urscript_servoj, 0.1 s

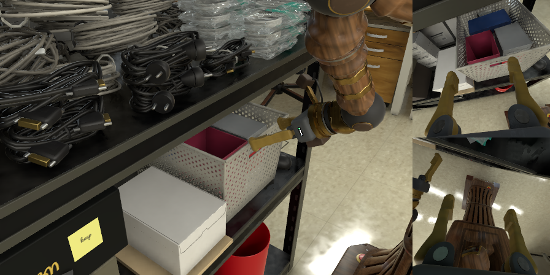R joints 126 4 78 95 124 80 -95, 359 61 453, 0 0 -100, 0 -100 0, 100. L joints 124 47 8 145 -12 72 -43, 410 282 272, 85 -2 -53, -2 -100 0, 99. Torso joints 258. Camera 89 895 662, 55 -67 -51, -78 -63 -1
servoj([2.1932, 0.0633, 1.3663, 1.6592, 2.1705, 1.3905, -1.6661]) # right
rq_move(0) # right
servoj([2.1636, 0.8132, 0.1407, 2.5306, -0.2039, 1.2522, -0.7533]) # left
rq_move(3) # left
set_torso([0.258])

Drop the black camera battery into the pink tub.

halt
